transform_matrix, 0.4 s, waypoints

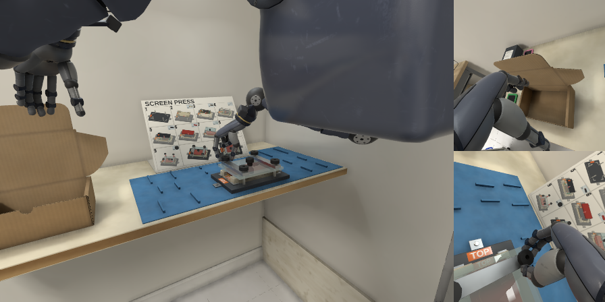R 543 -49 70, 0 0 -100, 76 65 0, 18, tips 12 31 123, 25 65 125, 6 63 124, -11 43 56, -22 42 51. L 464 375 267, 0 0 -100, -81 -58 0, 96, tips 15 12 123, 21 -106 124, 4 -106 125, -13 -107 122, -28 -104 102. Camera -115 298 301, 85 -45 -27, -48 -88 -3
right matrix: -0.652 0.759 0.003 0.543 0.759 0.652 0.002 -0.049 0.000 0.003 -1.000 0.070; gripper: 0.018; thumb: 0.012 0.031 0.123; index: 0.025 0.065 0.125; middle: 0.006 0.063 0.124; ring: -0.011 0.043 0.056; little: -0.022 0.042 0.051
left matrix: 0.584 -0.812 0.001 0.464 -0.812 -0.584 0.001 0.375 0.000 -0.001 -1.000 0.267; gripper: 0.096; thumb: 0.015 0.012 0.123; index: 0.021 -0.106 0.124; middle: 0.004 -0.106 0.125; ring: -0.013 -0.107 0.122; little: -0.028 -0.104 0.102

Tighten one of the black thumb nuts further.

right matrix: -0.576 0.818 -0.001 0.540 0.818 0.576 -0.001 -0.045 -0.001 -0.001 -1.000 0.072; gripper: 0.003; thumb: 0.028 0.060 0.110; index: 0.022 0.048 0.119; middle: 0.005 0.050 0.118; little: -0.021 0.041 0.052
left matrix: 0.584 -0.812 0.003 0.463 -0.812 -0.584 0.000 0.375 0.001 -0.002 -1.000 0.267
